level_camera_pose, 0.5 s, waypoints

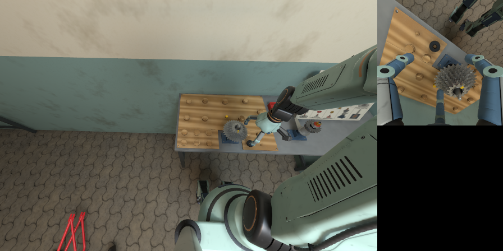R 330 566 256, -1 100 1, -100 -1 -4, 110, tips 0 -65 147, 54 31 147, -54 31 147. Base. Camera 1507, 0 89 46, 100 0 0
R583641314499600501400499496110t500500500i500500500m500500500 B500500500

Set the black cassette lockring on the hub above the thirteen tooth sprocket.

R593664310500600500400500495075t500514500i482489497m519489496
